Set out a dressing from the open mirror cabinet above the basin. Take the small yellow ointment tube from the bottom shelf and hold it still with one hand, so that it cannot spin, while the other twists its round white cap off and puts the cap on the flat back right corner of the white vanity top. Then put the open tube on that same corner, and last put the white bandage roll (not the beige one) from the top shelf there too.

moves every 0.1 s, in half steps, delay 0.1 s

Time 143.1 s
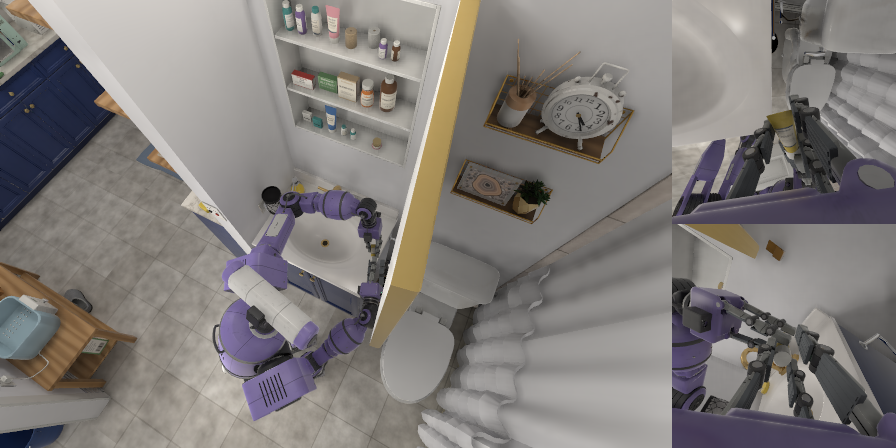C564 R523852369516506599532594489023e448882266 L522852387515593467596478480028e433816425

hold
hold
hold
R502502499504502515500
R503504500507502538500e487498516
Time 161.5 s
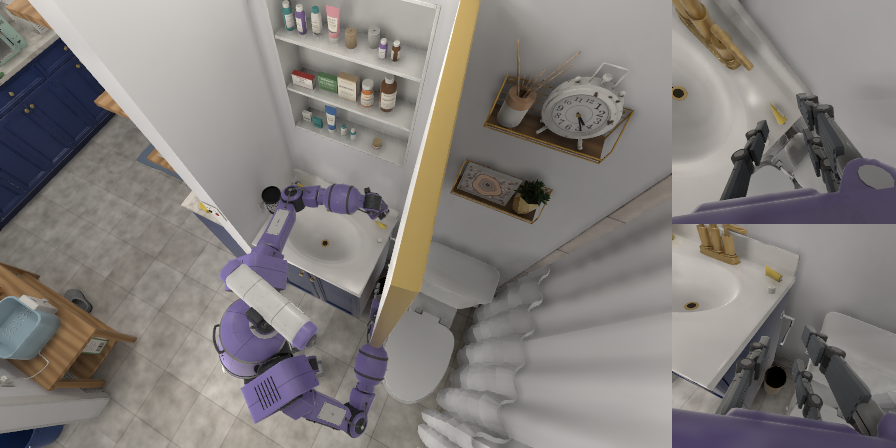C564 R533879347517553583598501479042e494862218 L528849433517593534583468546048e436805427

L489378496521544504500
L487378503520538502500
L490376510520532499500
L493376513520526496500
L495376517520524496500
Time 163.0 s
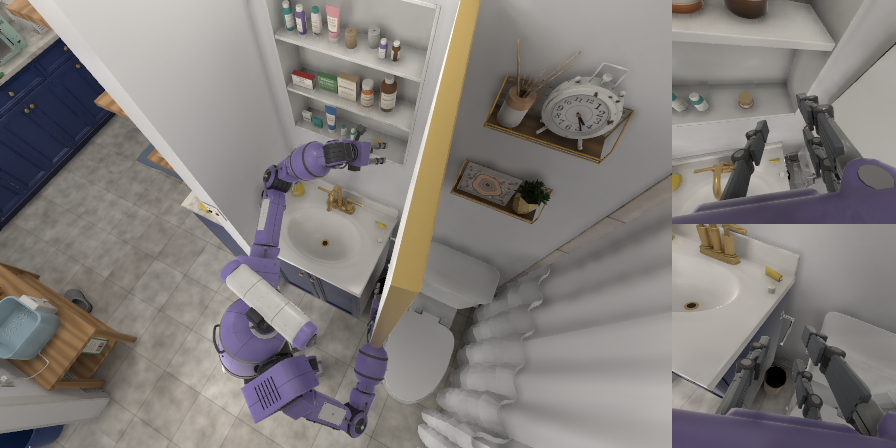C564 R533879347518553583598501479042e494862218 L521746443559564550580466450049e427768427

L488378520522520495500
L479382525525516493500
L467388529528510490500
L454390535534504488500
L445394540536500487500
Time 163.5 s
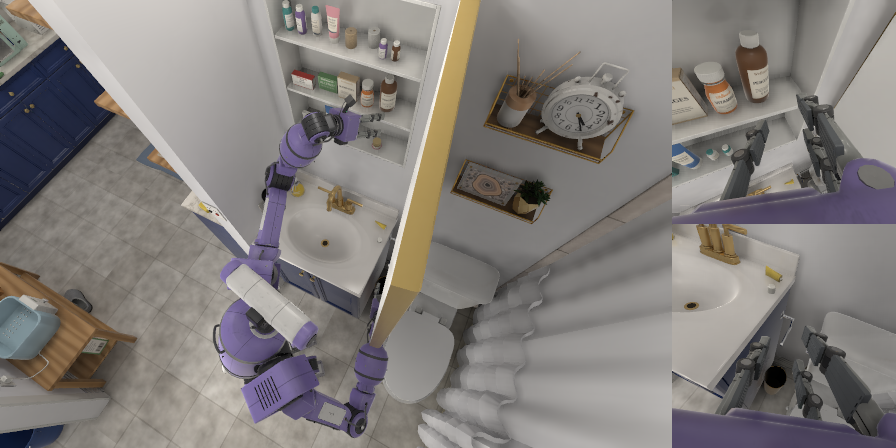C564 R533879347518553583598501479042e494862218 L515713450570549553569475432049e432758424

L441396542536498487500
L443398544536498487500
L441398545536498487500
L441398542536498487500
L454410542533498486500
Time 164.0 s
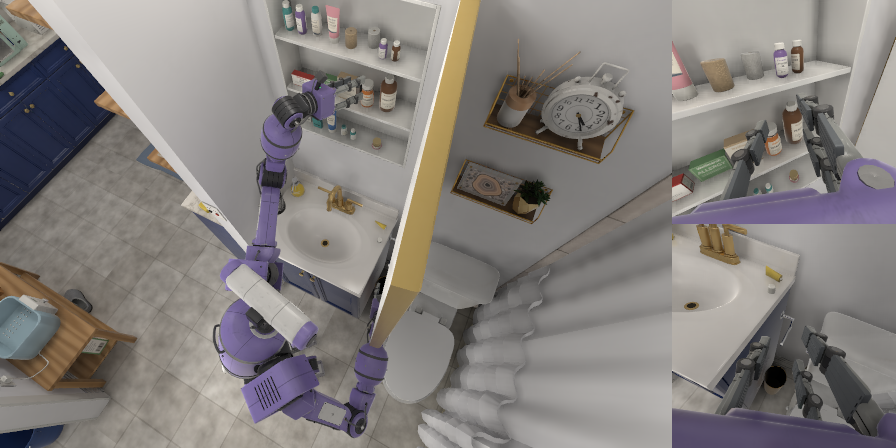C564 R533879347518553583598501479042e494862218 L499685461573521565567491426049e426752422

L471426544527498489500
L496450542519498492500
L516470539511498494500
L524486530506498498500
L518496519
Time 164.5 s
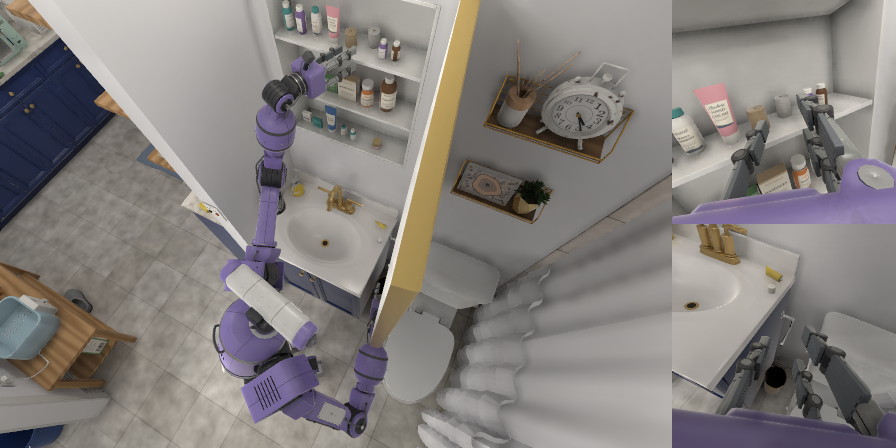C564 R533879347518553583598501479042e494862218 L495670472574504567567499426049e427748421

L509500508
L503500503
hold
hold
L504500502499498498500
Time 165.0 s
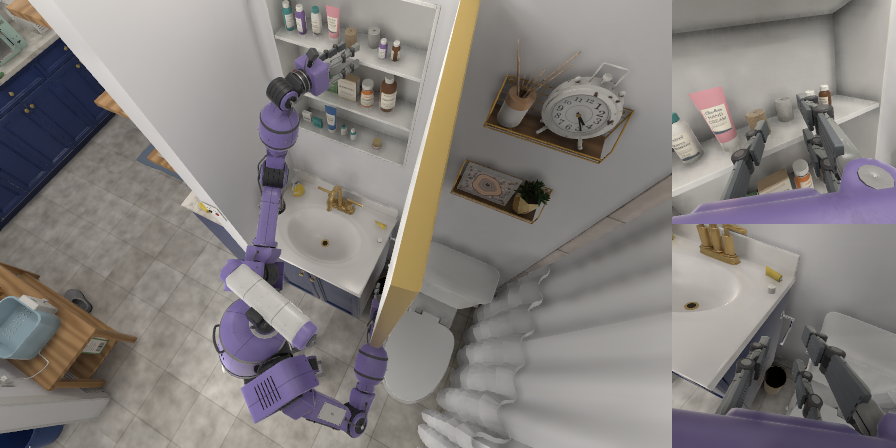C564 R533879347518553583598501479042e494862218 L497669474573504568568500426049e429748420

L508500504499494498494
L518500506500488500500
L528500509502484499500
L536500512502484499500
L536500520500484500500
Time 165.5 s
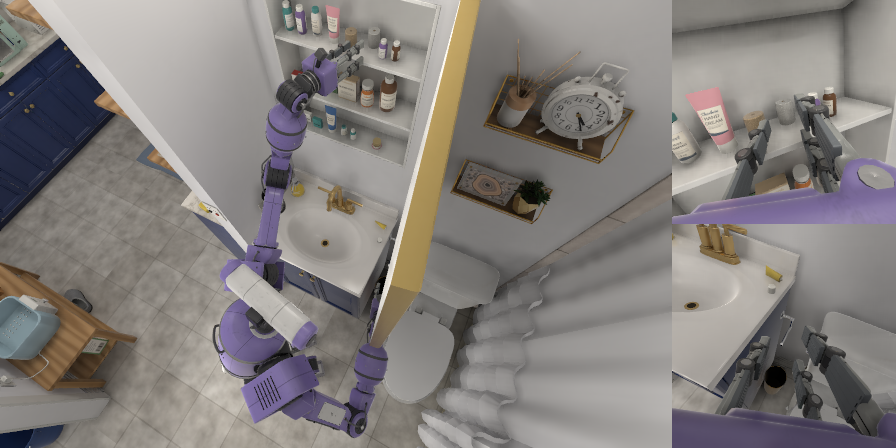C564 R533879347518553583598501479042e494862218 L502669476567503574574499433043e433747419

L534500526500488500500
L534500532500492500500
L530500537
L530500537
L528500534e513480484
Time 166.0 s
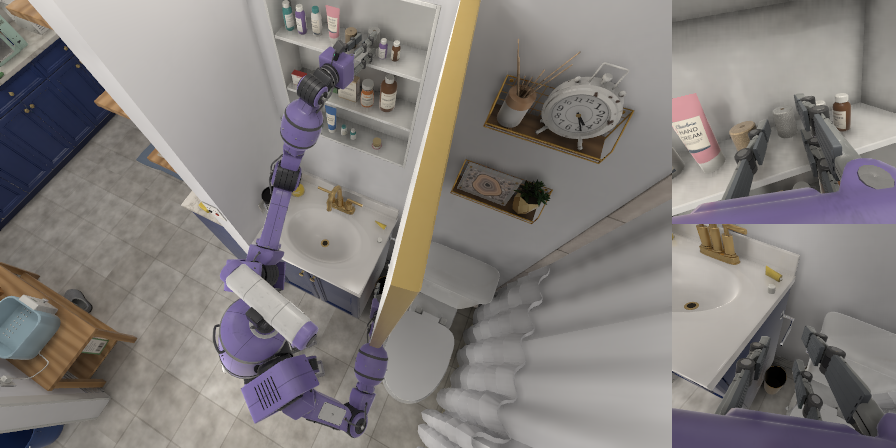C564 R533879347518553583598501479042e494862218 L511669484561504579579499439043e441743414

L524500530e507478484
L519498526e510480484
L516500523e513484484
L514498517e509484485
L513504516e507486487
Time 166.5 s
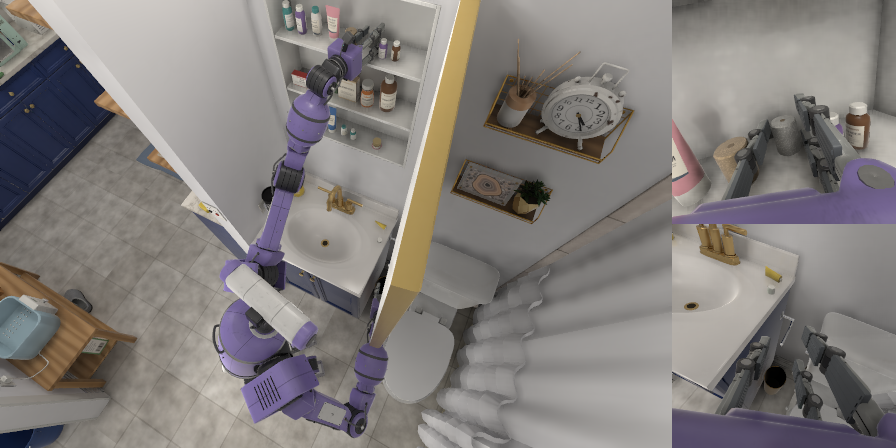C564 R533879347518553583598501479042e494862218 L517669492561503579579499439043e445737409

L506498511e504486489
L505498506e501490492
hold
hold
hold
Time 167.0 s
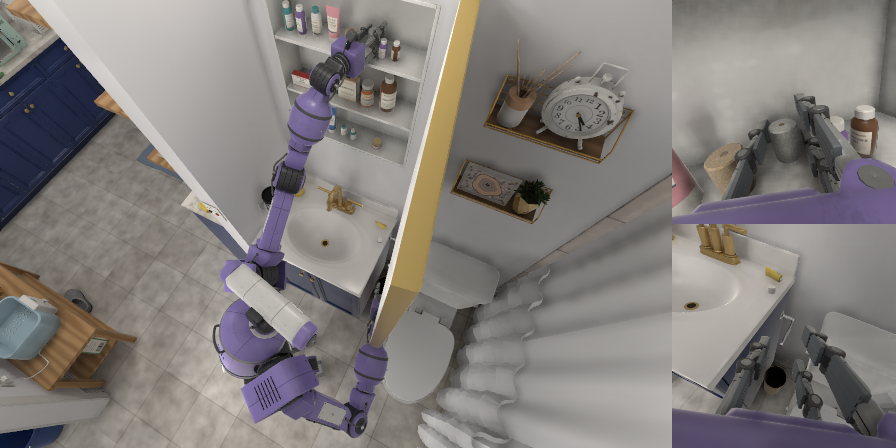C564 R533879347518553583598501479042e494862218 L519669494561503579579499439043e446734407

hold
L498500501500500500489
hold
L500500500
hold
hold
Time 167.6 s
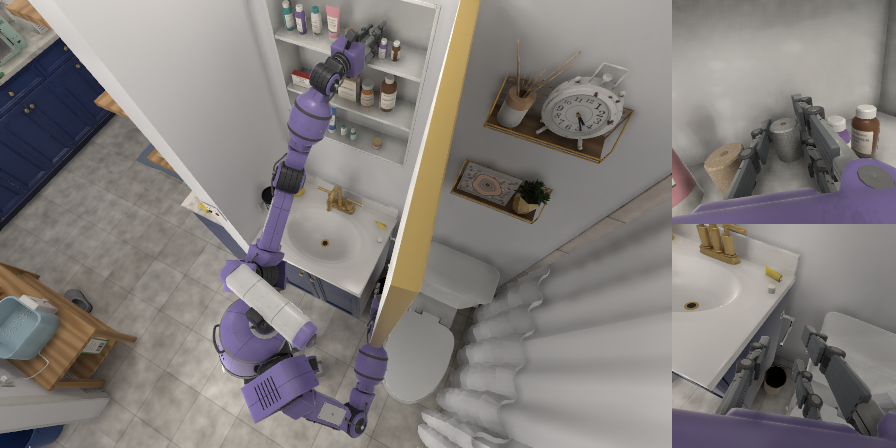C564 R533879347518553583598501479042e494862218 L519669494561503579579499439035e446734407

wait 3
L499498498
L495496494
L487492484
L479490474
L469492458
L460494447
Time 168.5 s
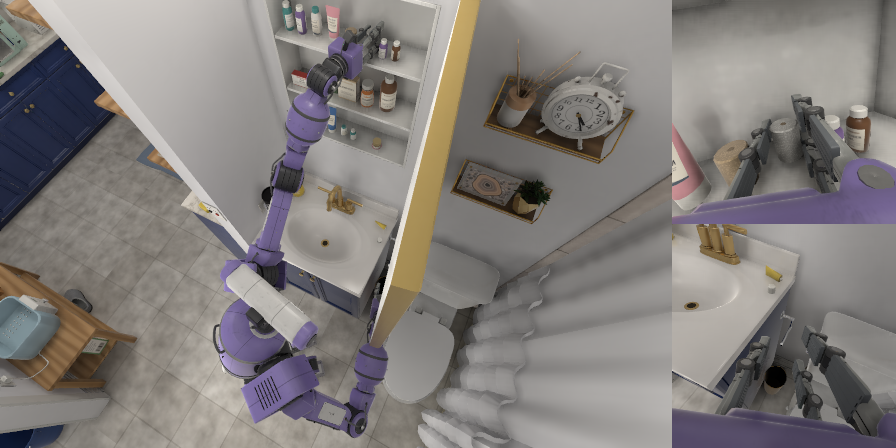C564 R533879347517553583598501479042e494862218 L516668490561503580580500439035e444736409

L452496441
L451498437
L453504435498502501500
L458512439495506504500
L469532443493512508500
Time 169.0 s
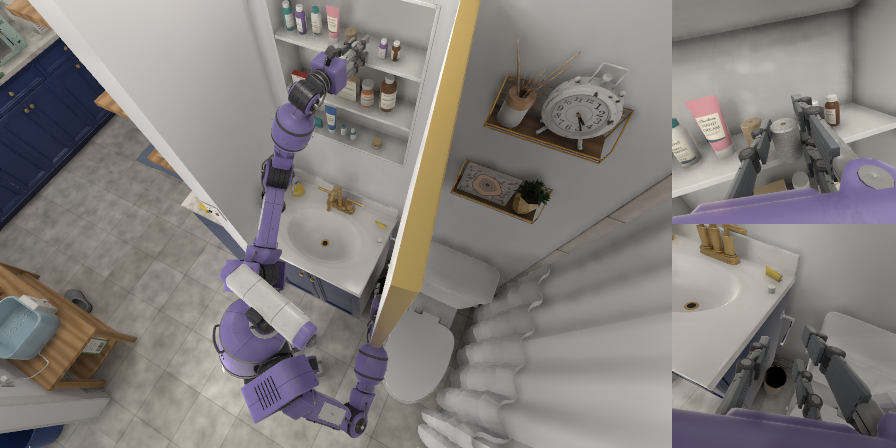C564 R533879347517553583598501479042e494862218 L504667474561503579579500439035e433743417

L481554448490518510500
L494580454485526517500
L504598458482534522500
L510610456482536525500
L512614454483534529500
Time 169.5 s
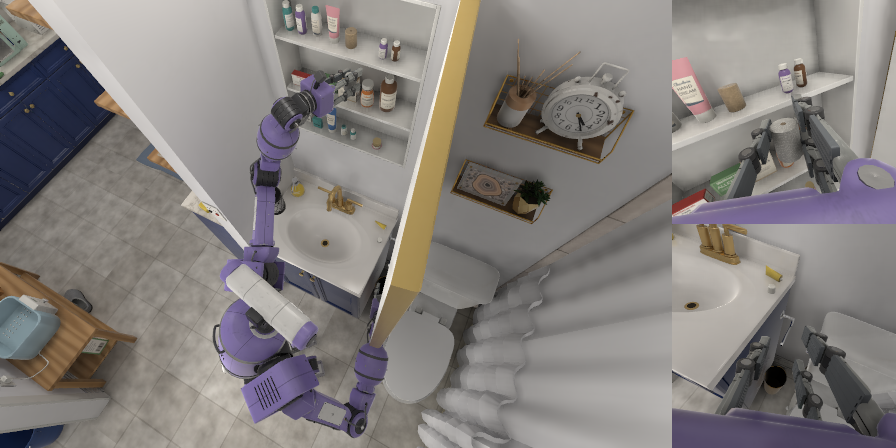C564 R533879347517553583598501479042e494862218 L500684460574518565566502425035e420750422

L516616456483532529500
L519618456481532531500
L521620462480532529500
L522620467480530529500
L523620471479530528500
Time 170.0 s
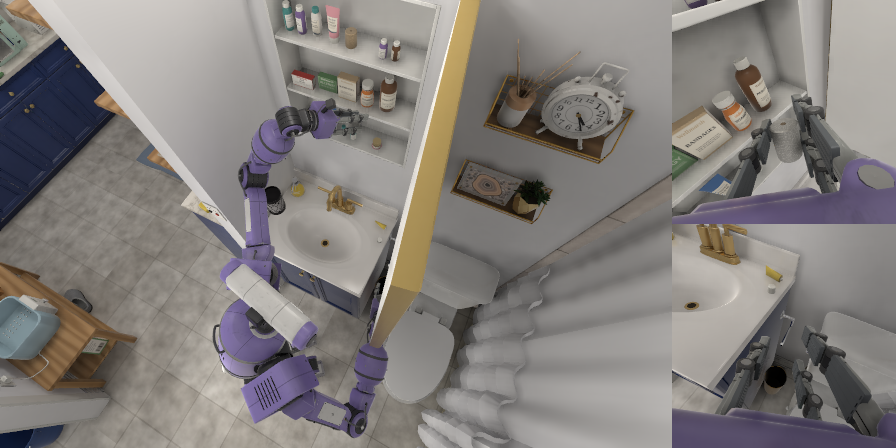C564 R533879347517553583598501479042e494862218 L504716448580546537541503409035e406756424

L527618476478528523500
L532618482478524520500
L533618486478522518500
L536618491480522514500
L537618495481518508500
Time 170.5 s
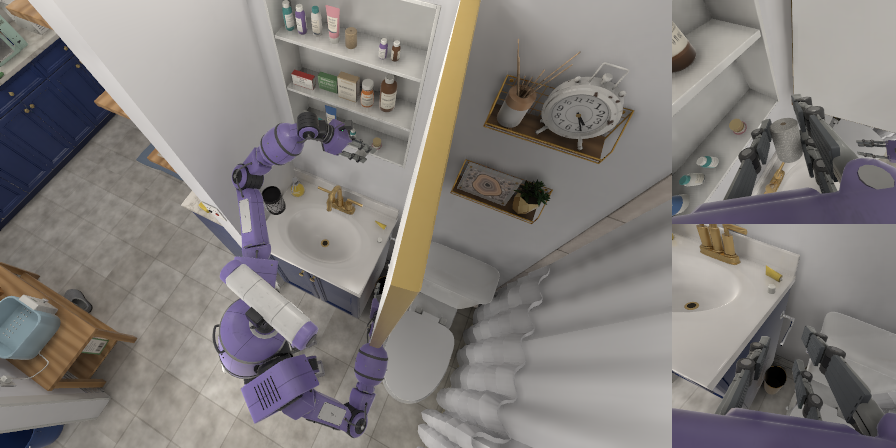C564 R533879347517553583598501479042e494862218 L513752442573568504516489402035e401759425

L539618497483516504500
L537616495486514501500
L538616493489512499500
L537616488492510496500
L533614481494508492500
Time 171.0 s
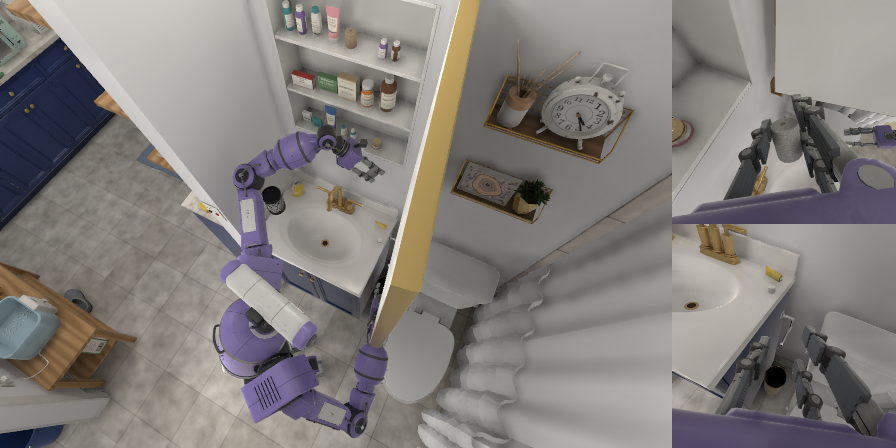C564 R533879347518553583598501479042e494862218 L522781440571569486504477403035e401762426

L530612473497506490500
L525608467497504487500
L521606460499504486500
L518606455502500483500
L514606453505496483500
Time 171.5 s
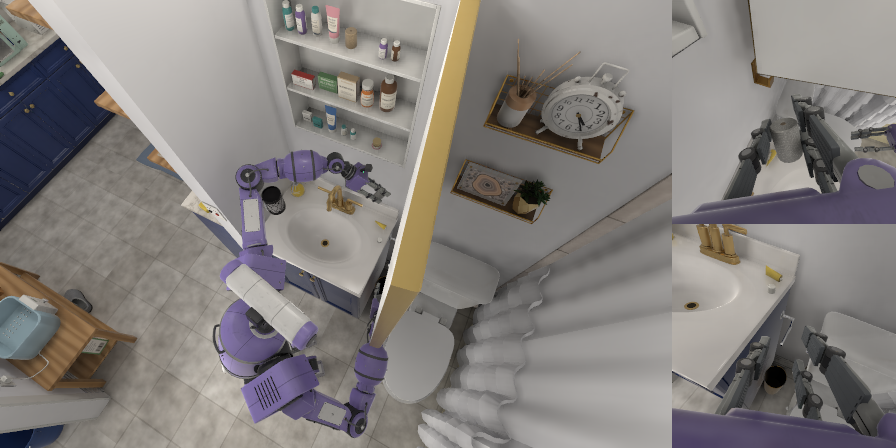C564 R533879347518553583598501479042e494862218 L530811432576561479496473404035e401765427

L506606454506492482500
Re502500499 L503598459506488482500e512516506
Re503500500 L499570473506488488500e514508504
Re500502500 L499538483504492492500e514498501
L497530490503494495500e516496500
